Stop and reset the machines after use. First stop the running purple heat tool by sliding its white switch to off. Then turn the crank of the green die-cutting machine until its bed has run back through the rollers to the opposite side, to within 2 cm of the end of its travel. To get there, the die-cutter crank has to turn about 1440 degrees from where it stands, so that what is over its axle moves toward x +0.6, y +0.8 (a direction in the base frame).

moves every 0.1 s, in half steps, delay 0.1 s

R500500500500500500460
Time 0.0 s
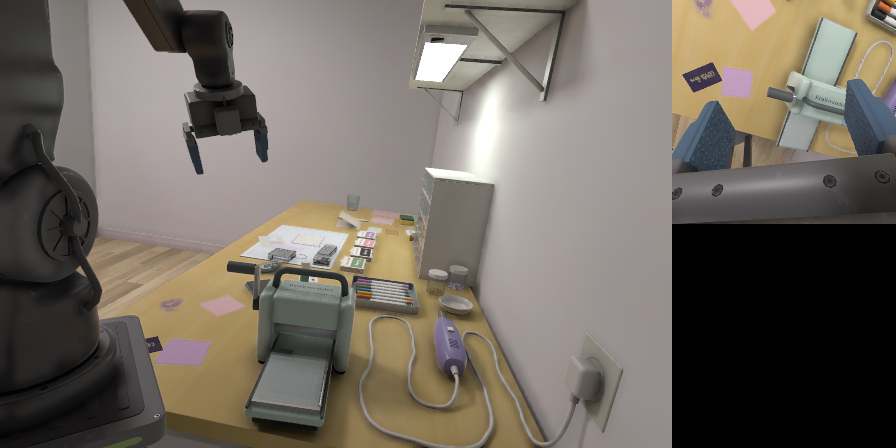C513 R460517406508591540589475539094

R514508498502502501460
R539520495505506503460
R567534492511510506500
R587542489512512506460
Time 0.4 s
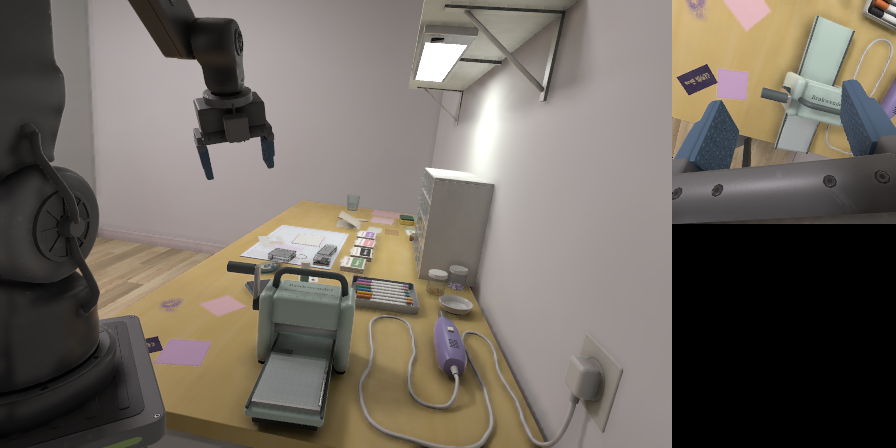C513 R465520405508591542590476536083

R598546485514514507460
R600548485514514507460
R600548485514514507460
R600548485514514507460
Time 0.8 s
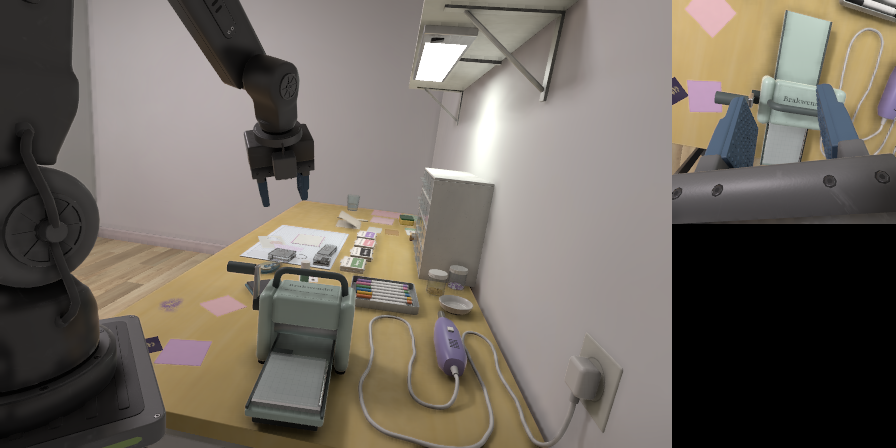C513 R488531403506586551595479523043

R600548485514514507460
R600548486514514507466
R600548486514512507500
R600548486514512507500
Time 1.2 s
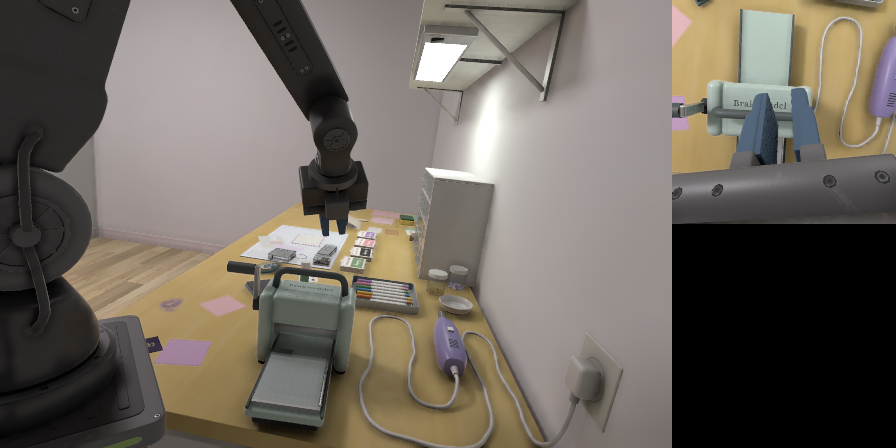C513 R509541400507580559598484511007

R601548487514514507500
R600548489514514507500
R599550488514514507500
R599550488513514509500
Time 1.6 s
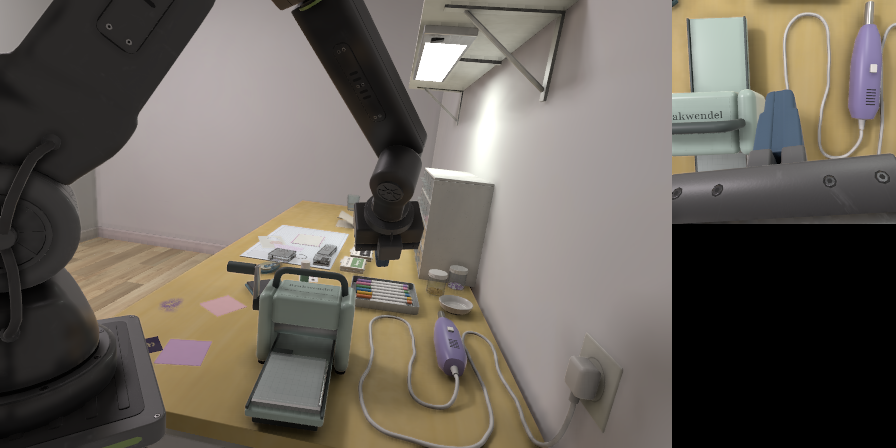C513 R531551398508574566599489500000

R599552491513514509500
R598552494514514507500
R591550498512514506500
R581546499511512506500
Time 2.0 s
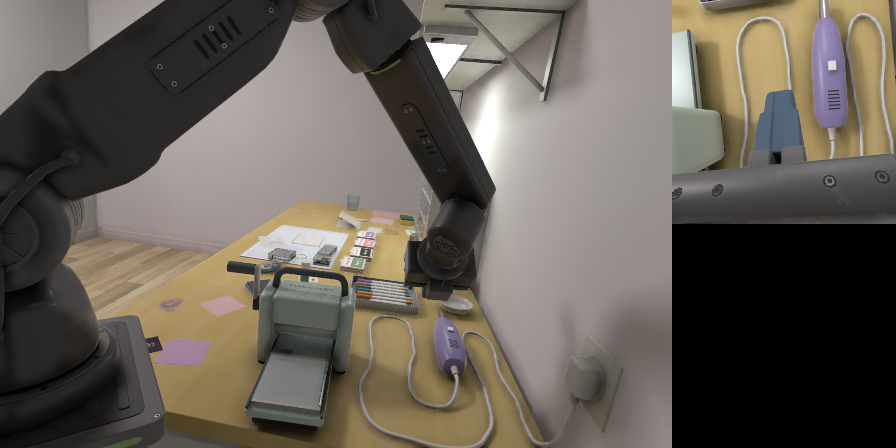C513 R551562397511568572599496489000

R564540502509510505500
R547530504507508504500
R529518504505506503500
R512508502
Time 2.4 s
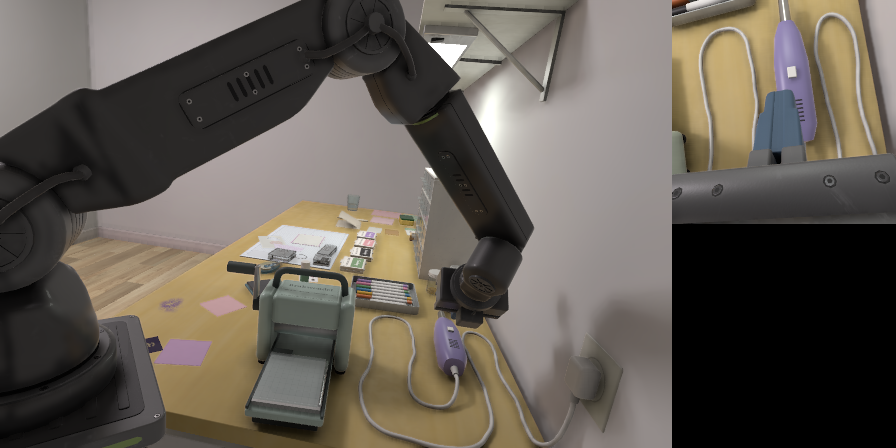C513 R562569397513565575599500484000

hold
hold
hold
R500500504
R504508522
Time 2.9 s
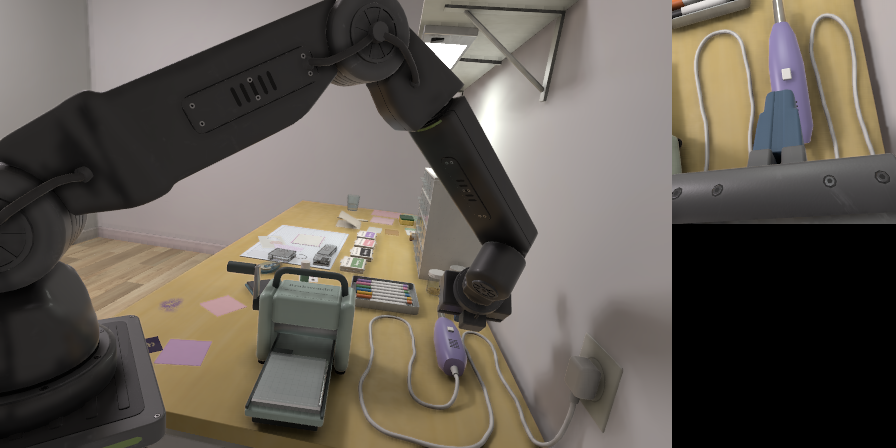C513 R562569397513564575599500483000

R508518545
R512524560
R512528565
R512530560
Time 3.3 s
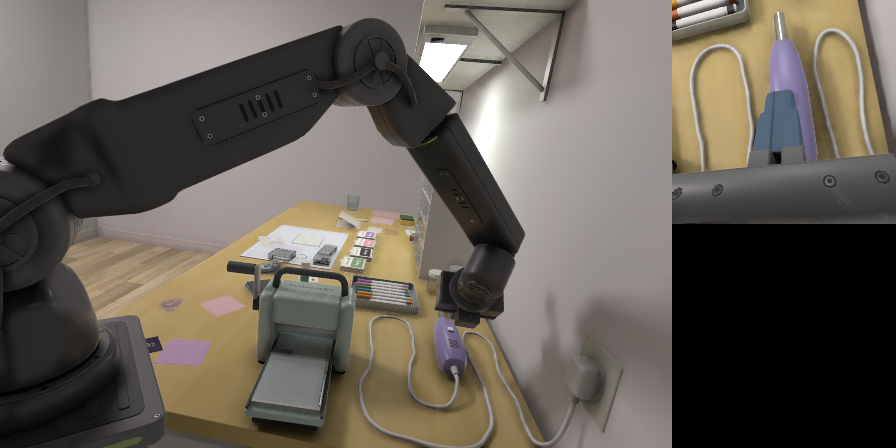C513 R564573407513564575599500483000

R510530550
R507526535
R504522518
R501516503
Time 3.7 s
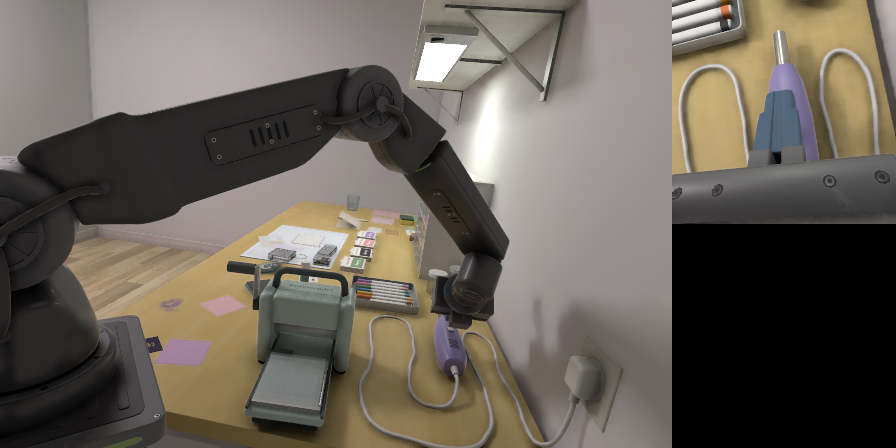C513 R566579417513564575599500483000

R499510493
R498504486
R497500485
R498500483
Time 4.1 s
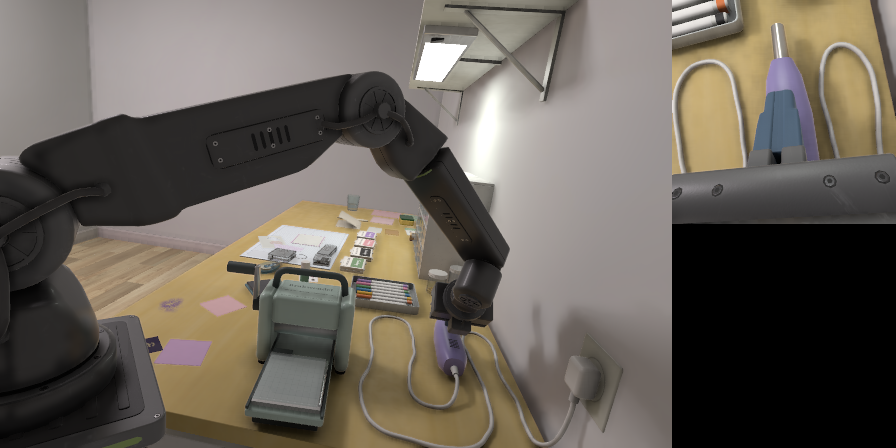C513 R566581415513564575599500483000

R498500483
R498494487
R495484493
R476466499
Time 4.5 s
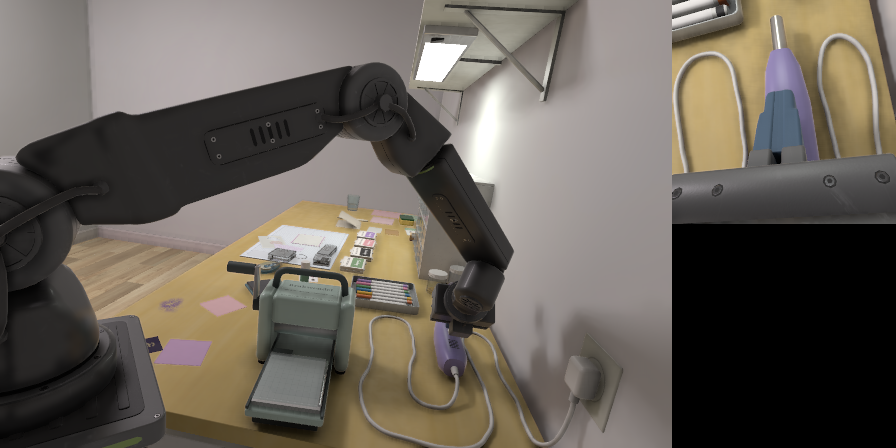C513 R565579412513564575599500483000

R459454501
R467466503
hold
R497498501
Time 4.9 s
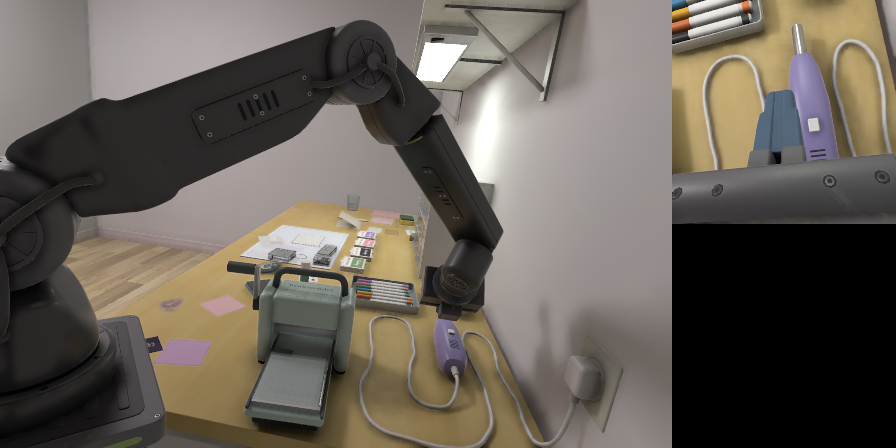C513 R559573412513564575598500483000

hold
R500500500
R494490499499502497500
R480468494495506493500
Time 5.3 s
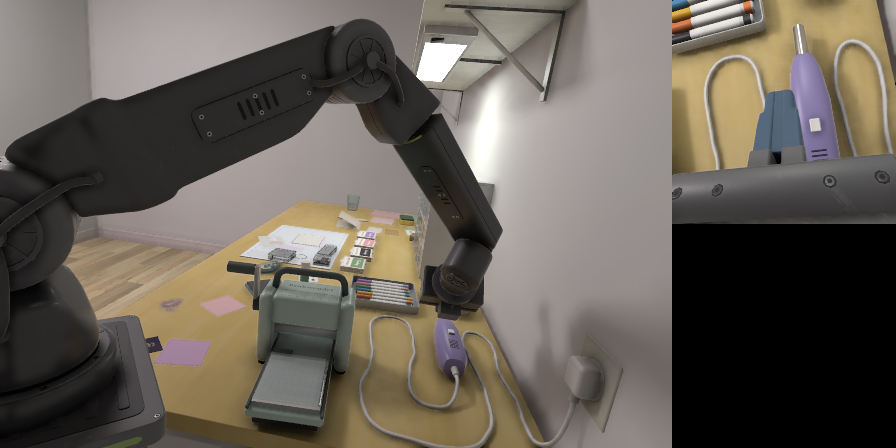C513 R559573412513564575598500483000

R462446491489512487500
R445432489484518483500
R433428486482520479500
R426432482480520478500
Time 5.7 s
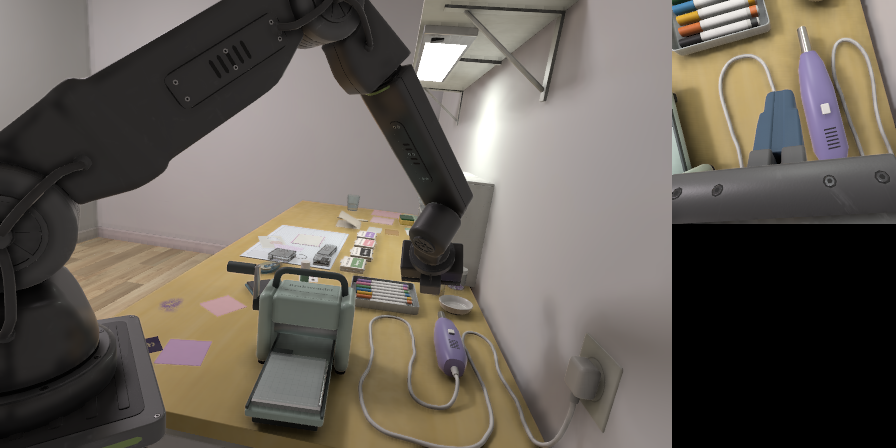C513 R548559409530569566595485472000

R434450484481518484500
R458472490488512489500
R476486494492506494500
R480492494494504495500
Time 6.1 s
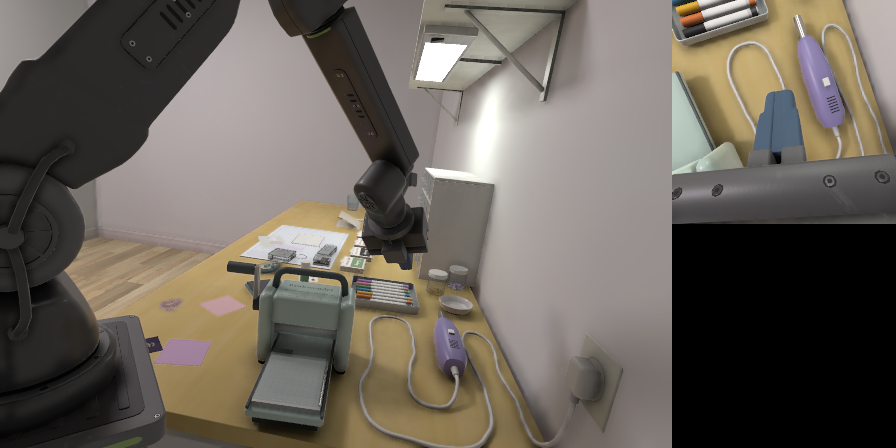C513 R538552407542571556590474465000

R479492496494506495500
R481490497494506495500
R479490496494504495500
R479492496494504495500
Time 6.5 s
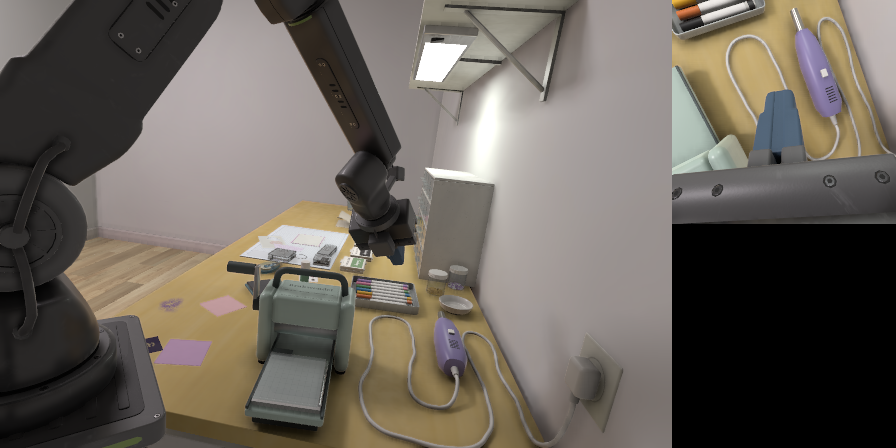C513 R533549406548572551587468463000

R474490493491508495500
R460484490488510494500
R450480488483512489500
R439480487480514487500
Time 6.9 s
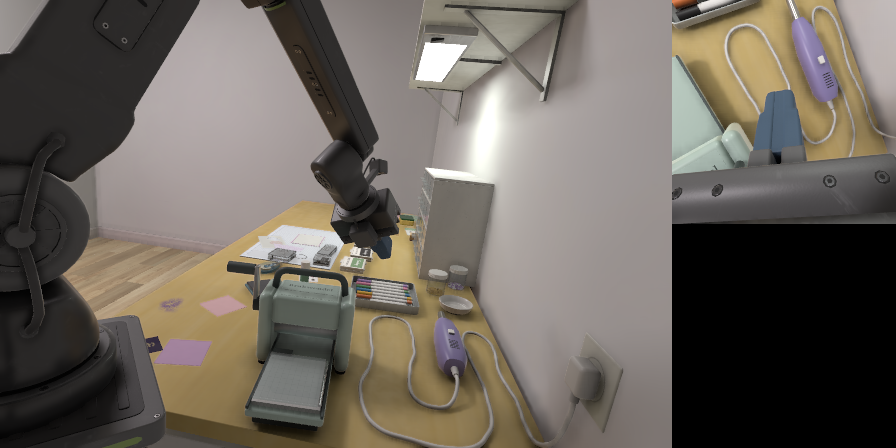C513 R527547404554572543583461461000

R430482484476518485500
R421484479472520485500
R416488479471520487500
R413492477470520489500
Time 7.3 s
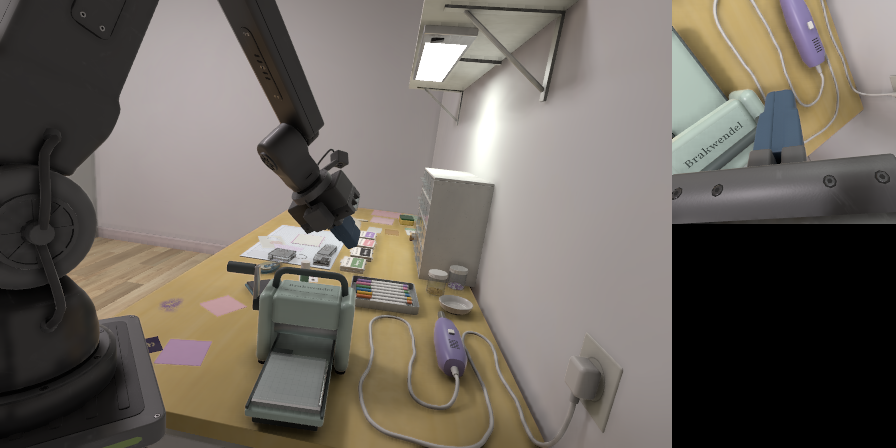C513 R510543399567571519571443459000

R410496478469522491500
R406500476468522492500
R402506476470522493500
R398512476470522493500
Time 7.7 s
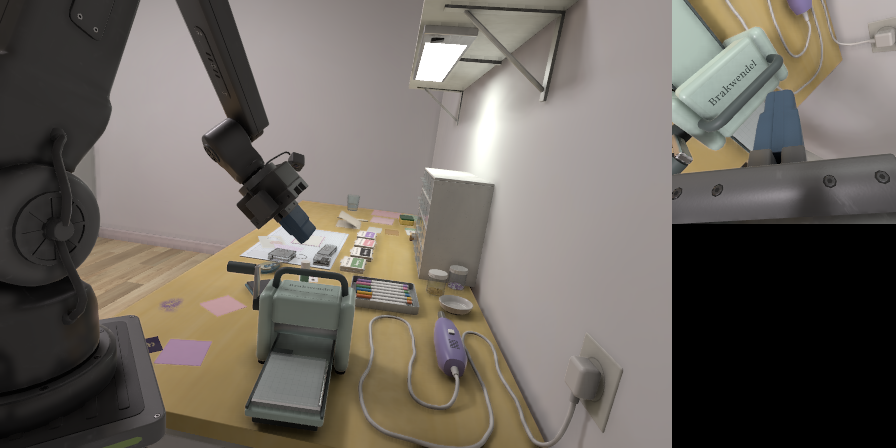C513 R492542395573568495562431462000

R397518478471522496500
R400522480472520497500
R413524482477518497500
R429524485481516497500
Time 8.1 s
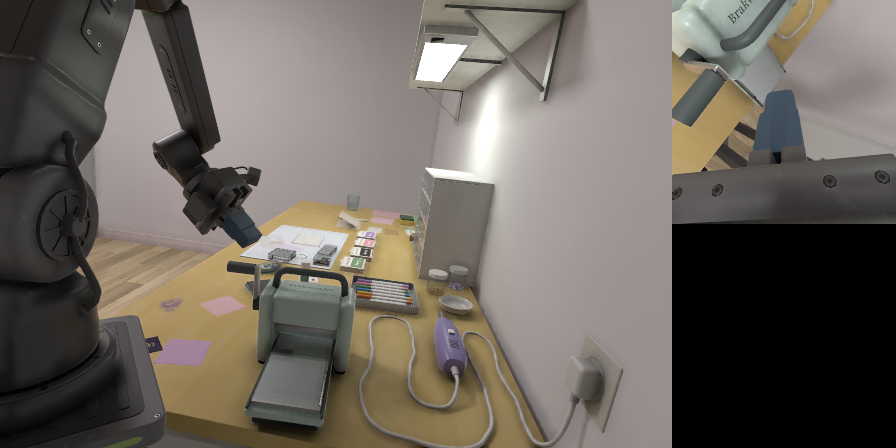C513 R469546389573561469553421470000

R446522490488512498500
R465516493493508501500
R486508497497504501500
hold
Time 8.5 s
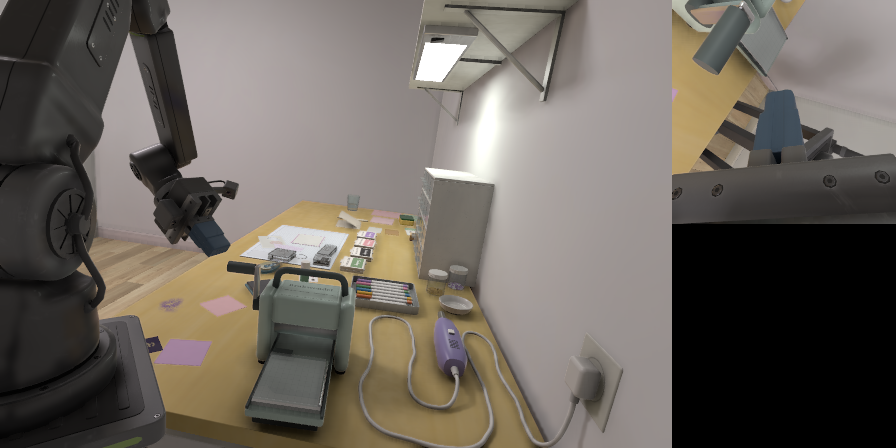C513 R461549387571558461551419472000

hold
hold
R501526507
R499550515
R500552518
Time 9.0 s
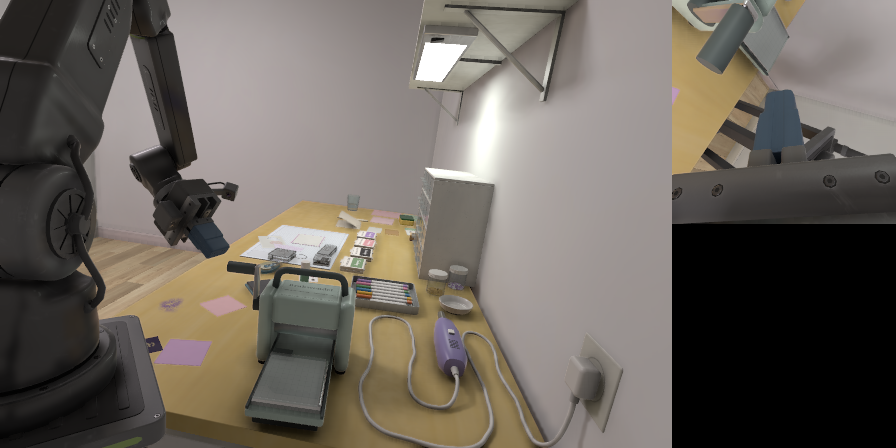C513 R461553388571558461551419472000

R501534519
R509502534
R515478553
R522490575
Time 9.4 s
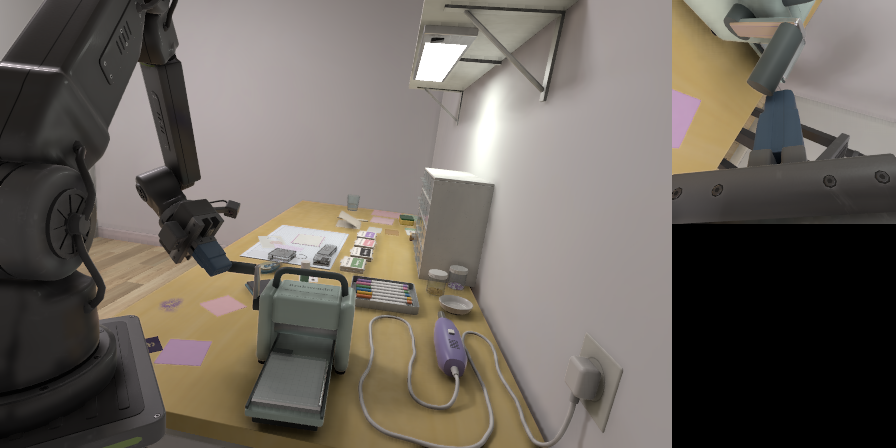C513 R462558392571558461551418472000

R527518586
R531546584
R532562573
R528580551
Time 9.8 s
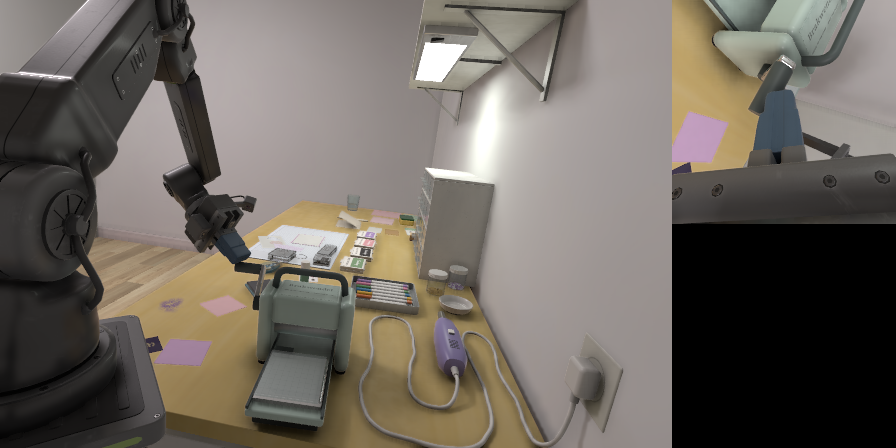C513 R467560409571558460551419471000

R519592528
R510598498
R505596473
R496588451
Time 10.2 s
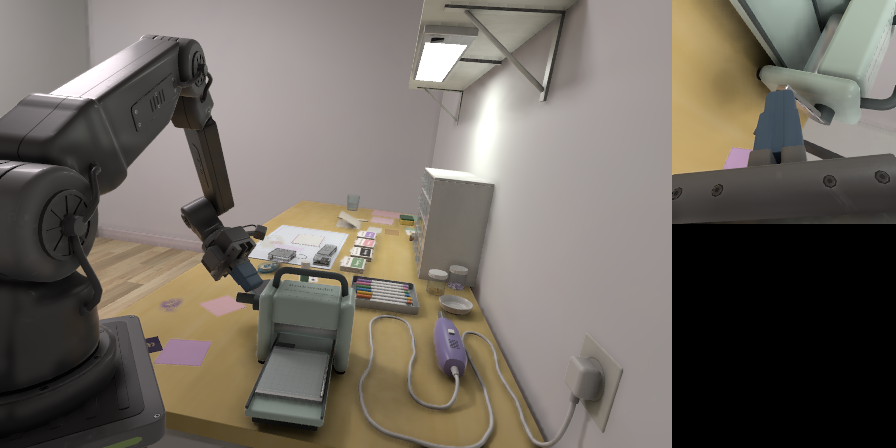C513 R471581415571558460551418472000

R489574434
R479544419
R473516409
R466500406
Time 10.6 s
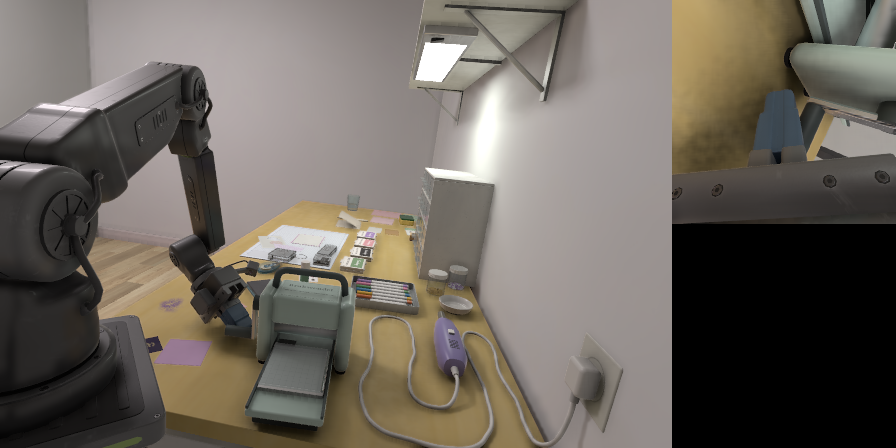C513 R469593403571558461551418472000

R466492406
R473470414
R480444426
R487420460
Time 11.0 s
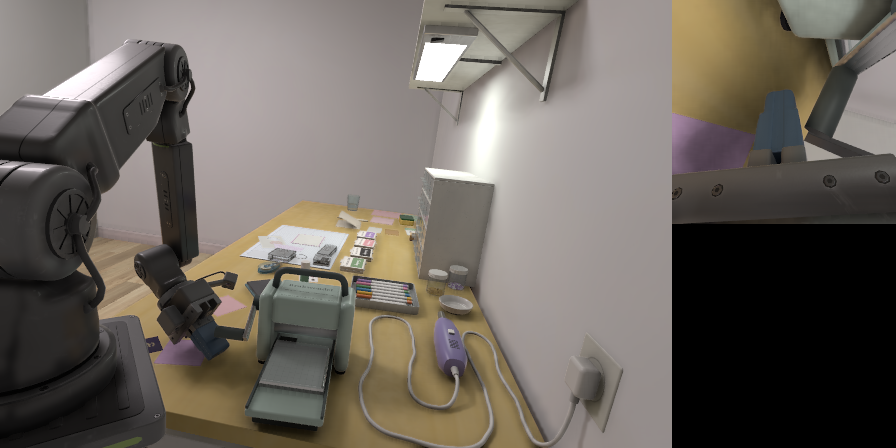C513 R463591383571558461551419472000

R492406494
R497406528
R497414548
R504418558
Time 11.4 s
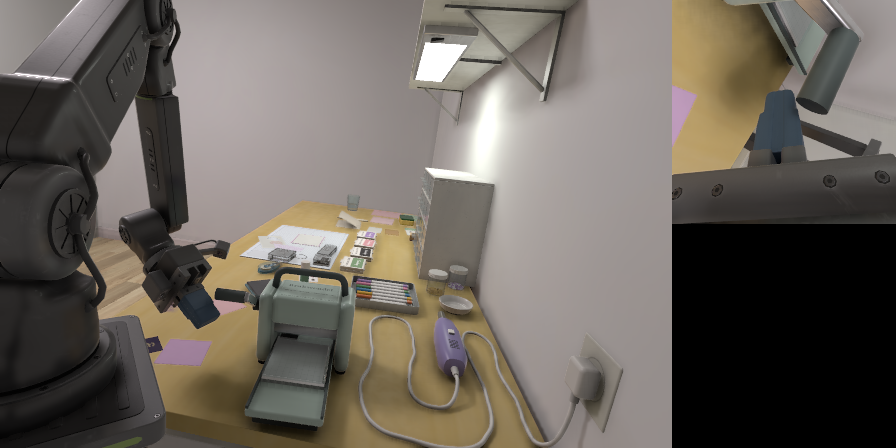C513 R461570382571558461551419472000

R509422561
R519442573
R524470584
R530506590
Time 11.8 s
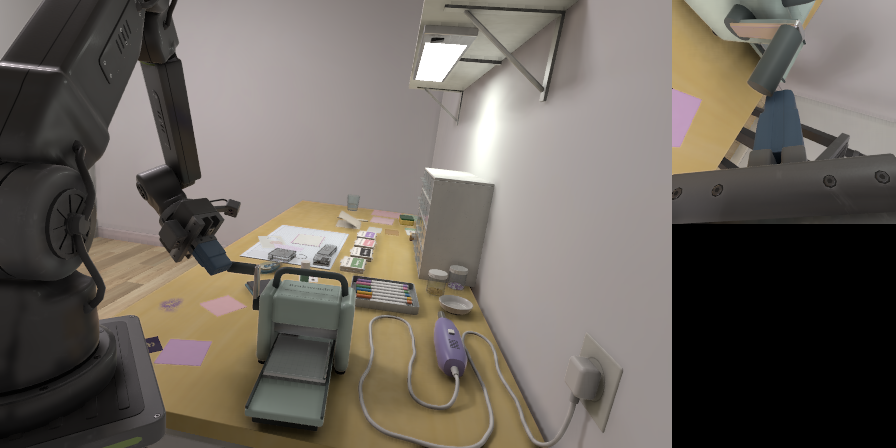C513 R463556396571558461551419471000

R531534588
R527548566
R519546541
R510528519
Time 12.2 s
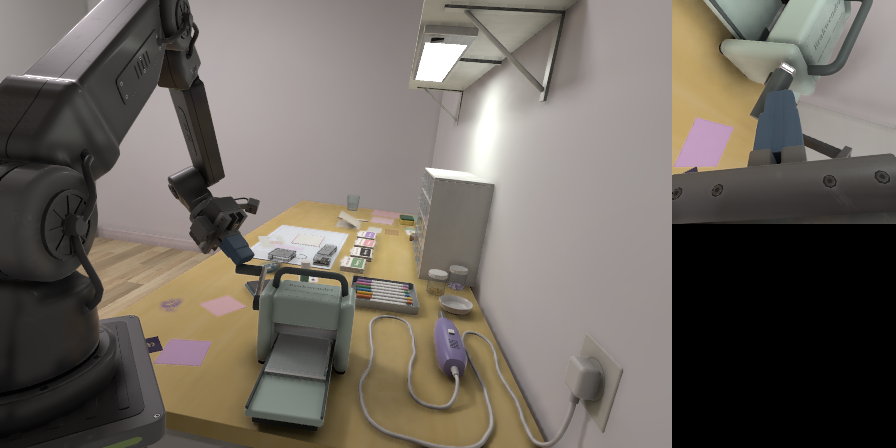C513 R467561411571558460551419471000

R504512505
hold
R501502498
hold
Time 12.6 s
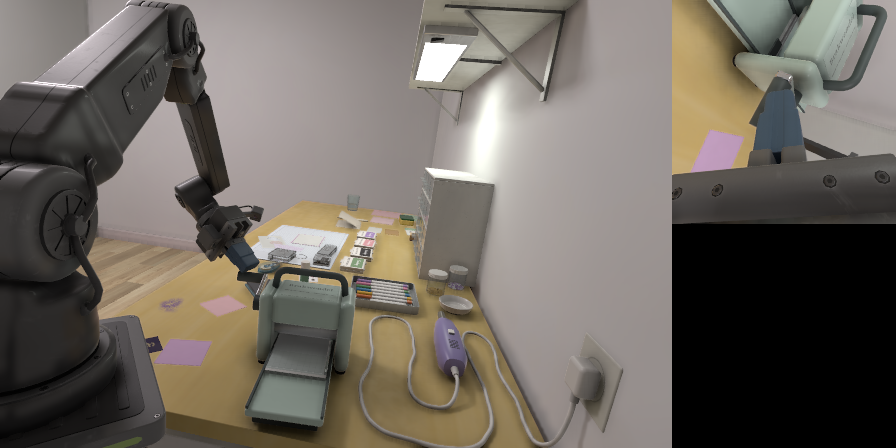C513 R469565414571558461551419472000

R503514506
R509538518
R511566517
R511588501
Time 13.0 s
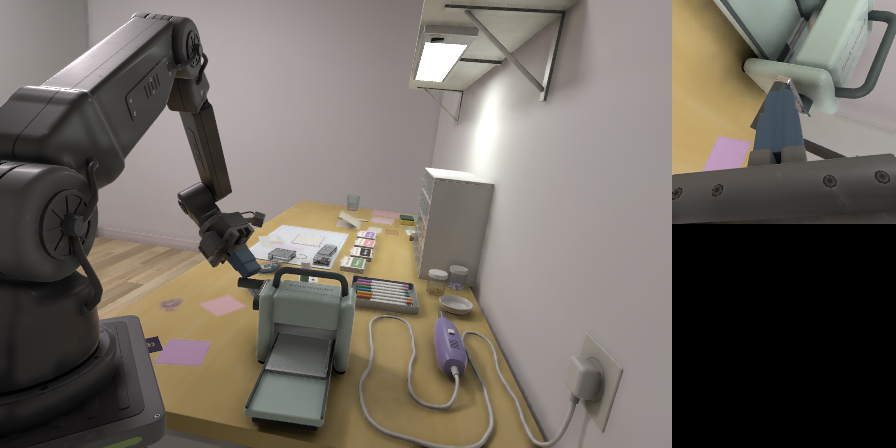C513 R470570416571558461551419472000

R505598478
R500594457
R490574436
R480546417
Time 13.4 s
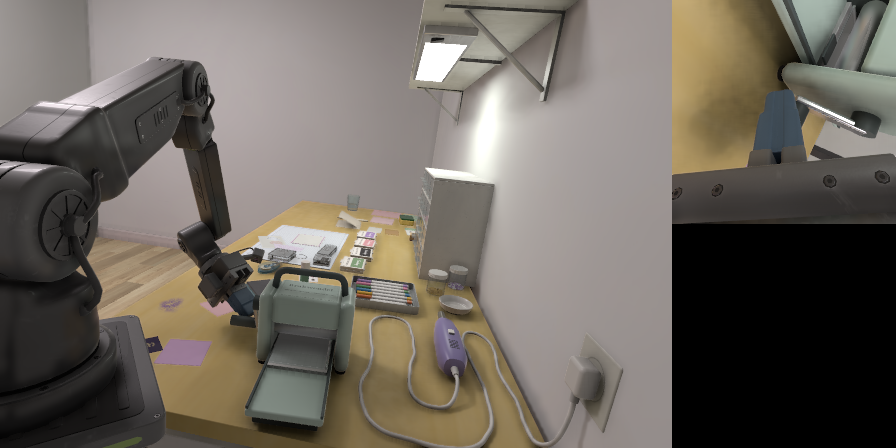C513 R470591408571558461551418472000

R469522407
R467504404
R467488404
R472470407
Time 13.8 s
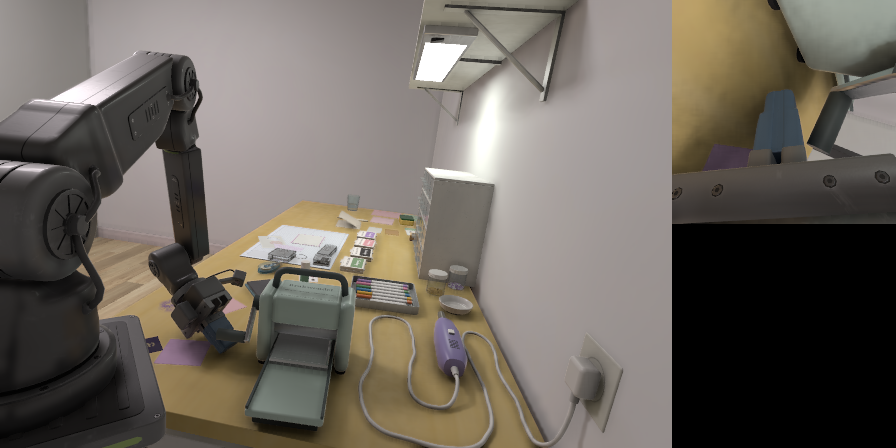C513 R465593391571558461551419472000

R479444428
R487416460
R492402498
R495406531
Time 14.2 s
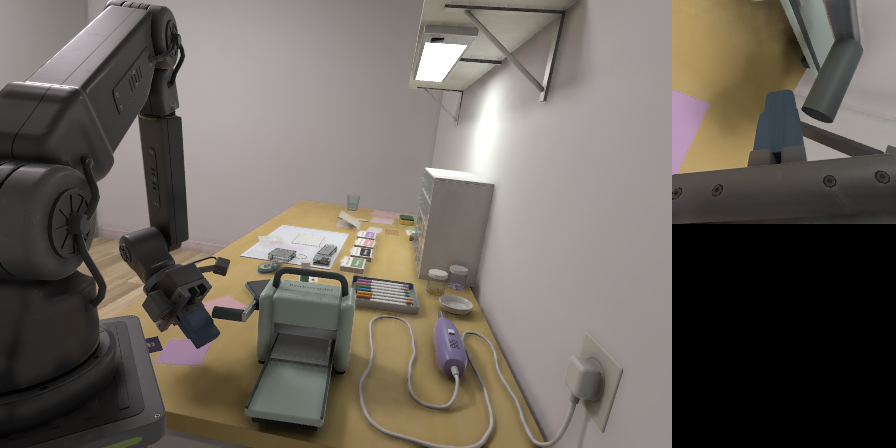C513 R461580378571558461551419471000

R498412551
R504414558
R512424567
R520444578
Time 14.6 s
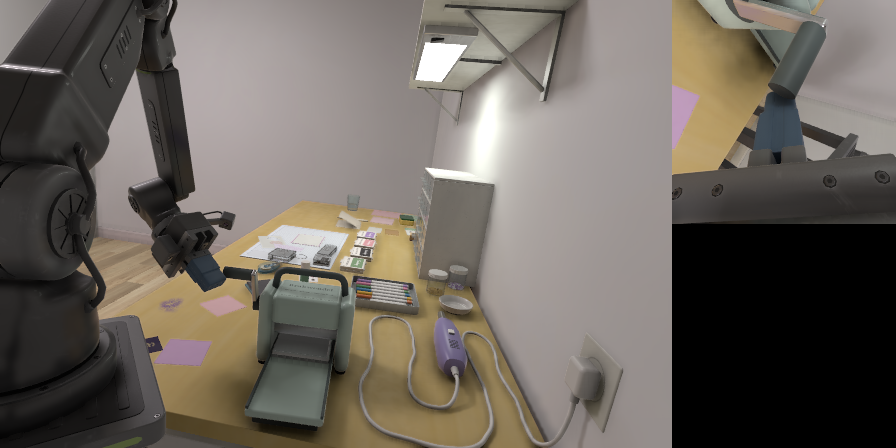C513 R461561388571558461551419472000

R526476588
R530514590
R530546585
R531566575
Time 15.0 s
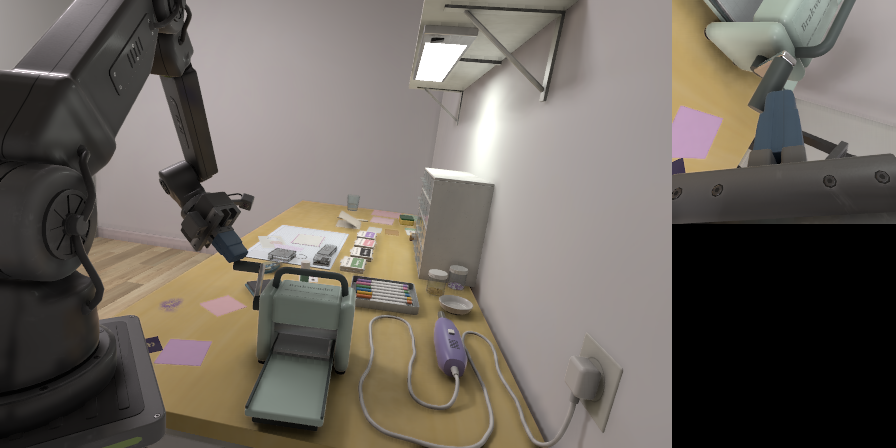C513 R466558407571558460551419471000

R529584553
R520596526
R510602498
R503600472
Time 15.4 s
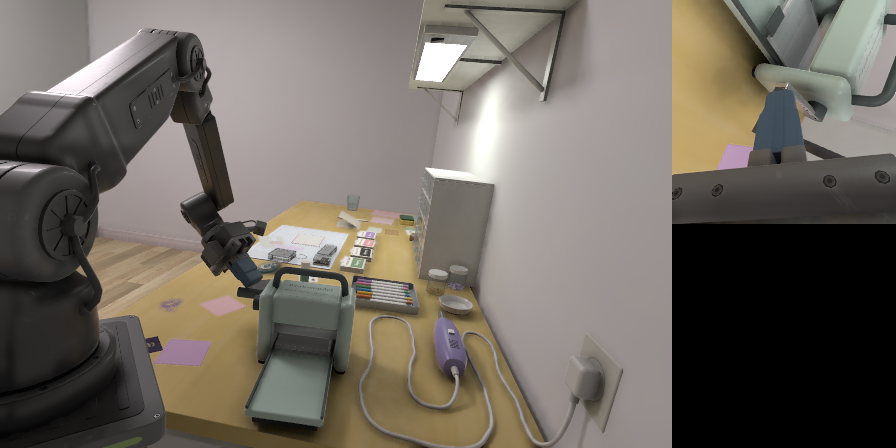C513 R471578416571558460551418472000

R497588449
R488570428
R477544414
R470516406
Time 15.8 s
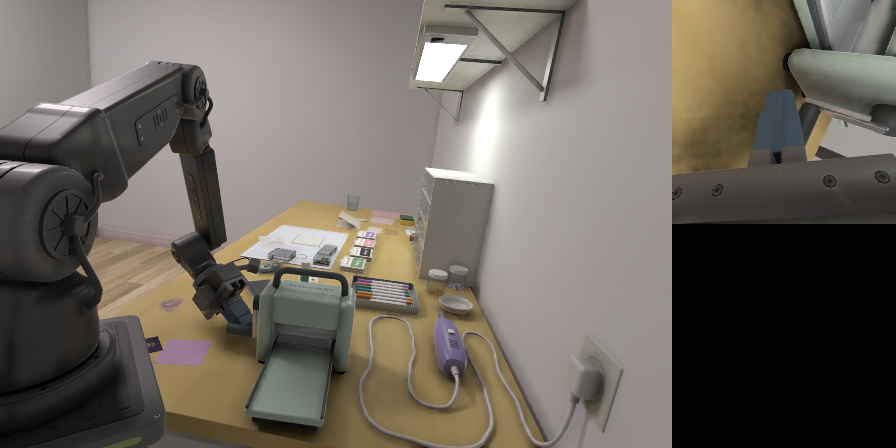C513 R469593402571558461551418472000

R465496403
R466488401
R474468412
R482434434
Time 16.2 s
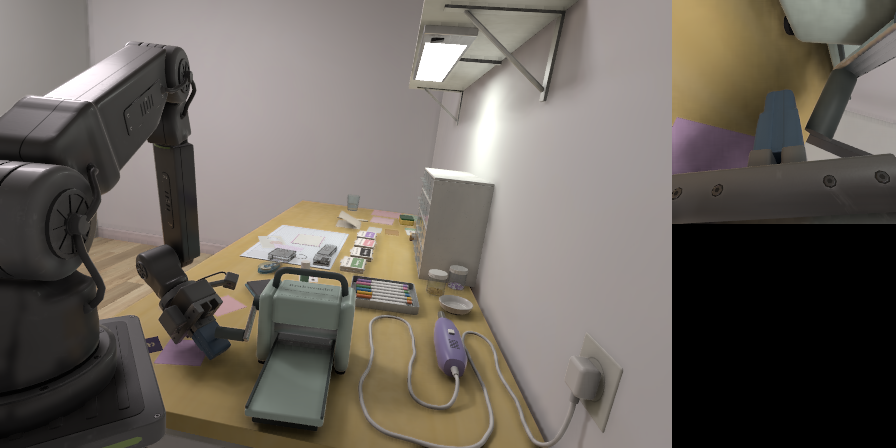C513 R462590382571558461551419472000

R488410471
R494402508
R497406537
R499414554
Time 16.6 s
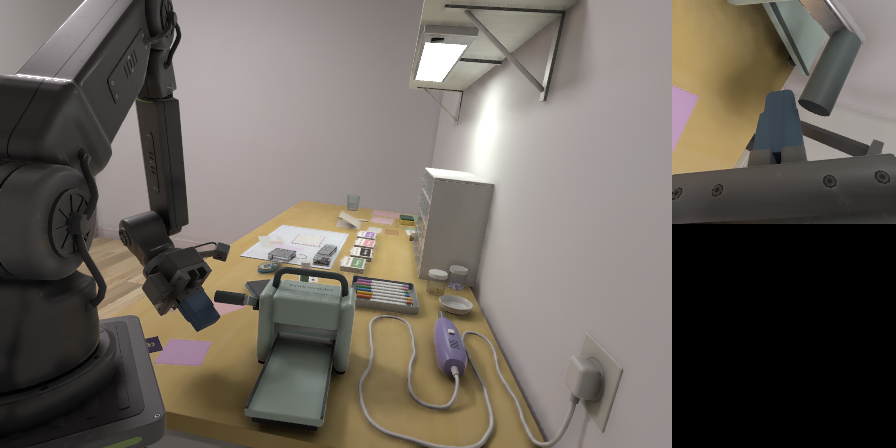C513 R461573380571558461551419471000

R505420564
R514422568
R523446577
R528488589
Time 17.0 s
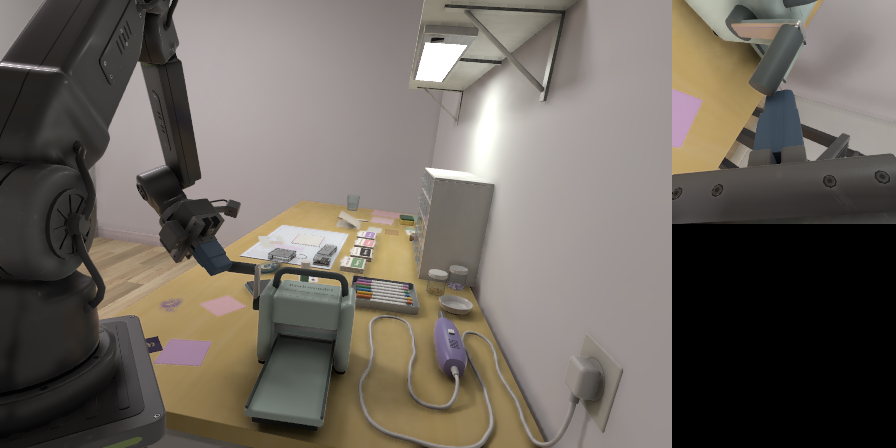C513 R463556396571559461551419471000

R531528593
R533552585
R530572568
R524590549
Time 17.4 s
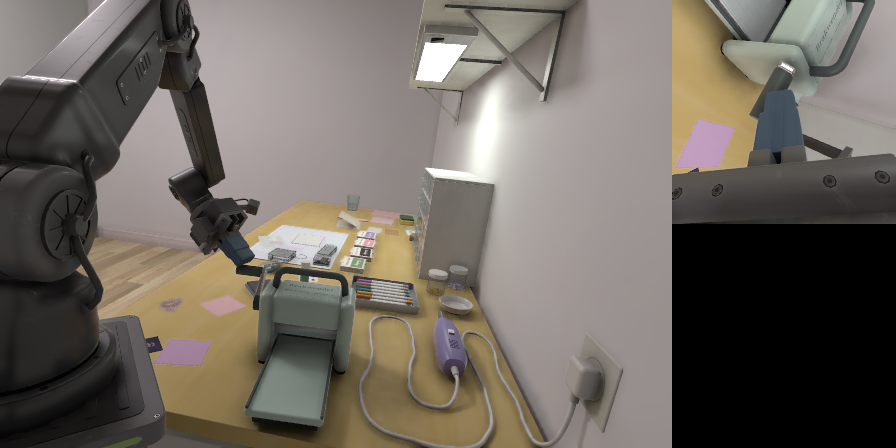C513 R468564414571558460551419472000

R517600520
R510602489
R503596463
R496588444
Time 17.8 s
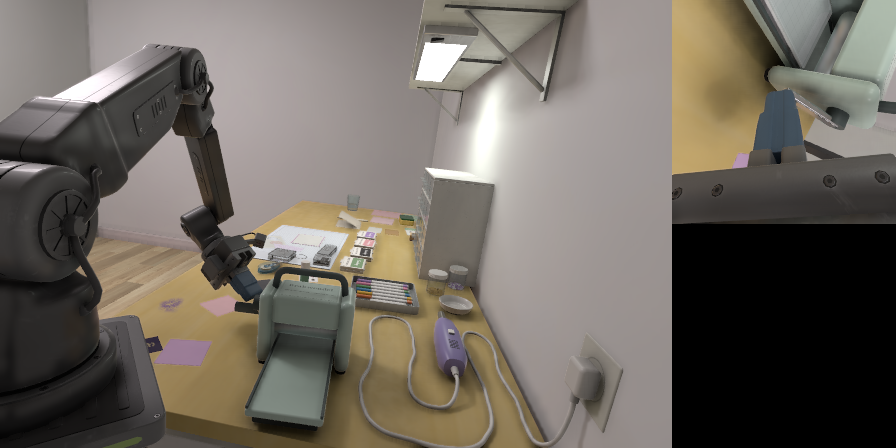C513 R471585413571558460551418472000

R484566426
R474534412
R468508405
R466496401
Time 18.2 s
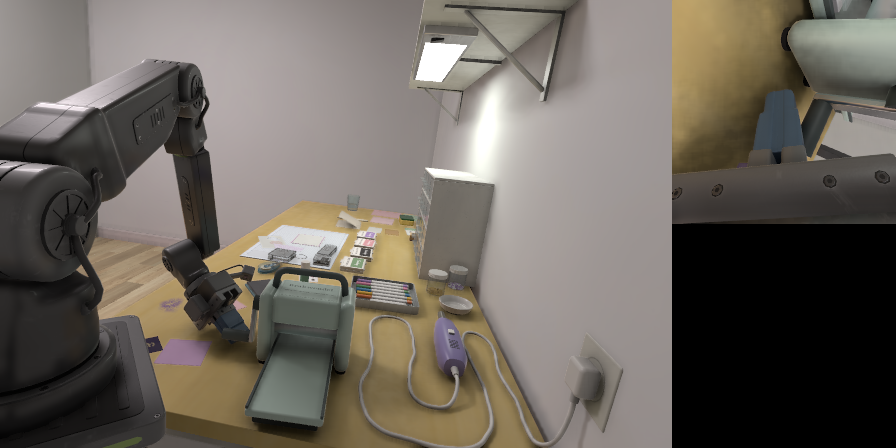C513 R468594398571558461551419472000

R467480406
R475456417
R484428444
R490406479
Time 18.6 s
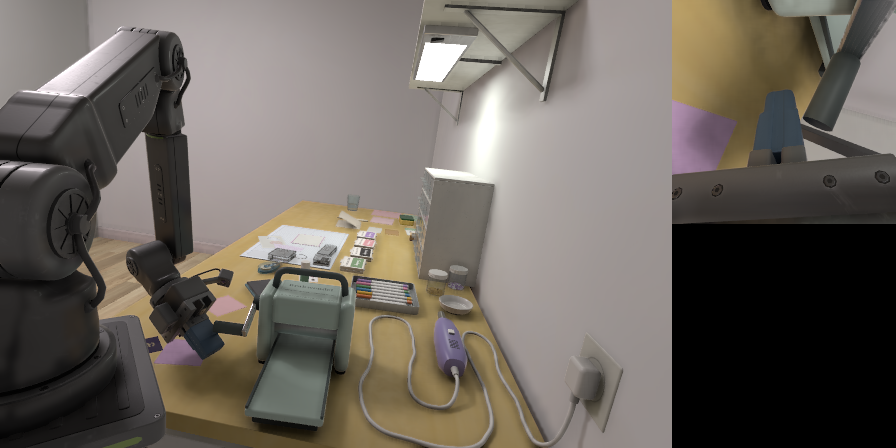C513 R461585379571558461551419472000

R494406511
R497428528
R499458524
R500484513
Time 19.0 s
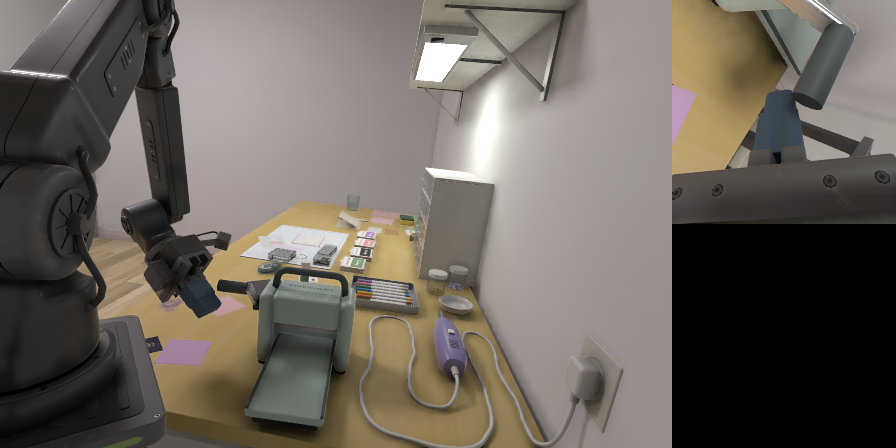C513 R460570382571558461551419472000

hold
hold
R495480504
R489456508500500500540
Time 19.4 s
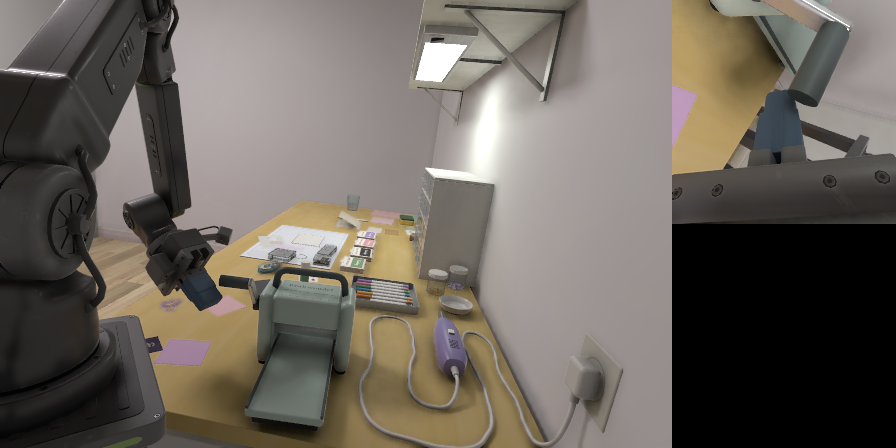C513 R460568383571558461551419472000

R485432515500500500540
R484422521500500500540
R488424528500500500540
R492434528498500499540
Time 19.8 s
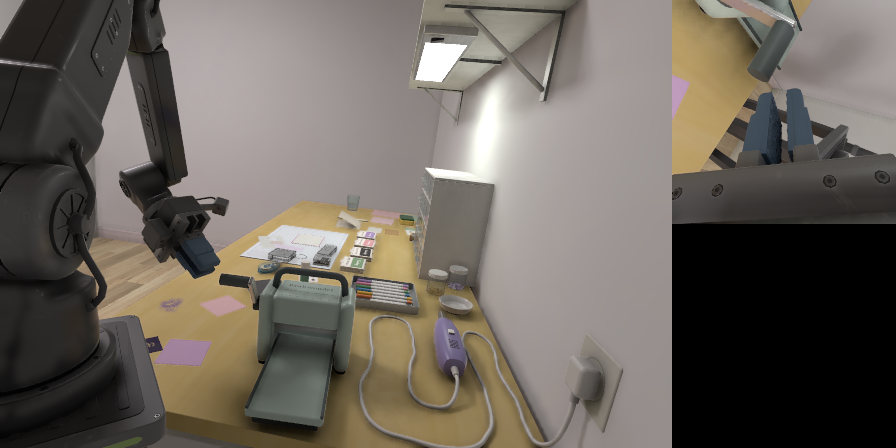C513 R457555386571558461551419471014

R497448523498500499540
R498462517500500500540
R500480509500500500540
R501494503500500500540
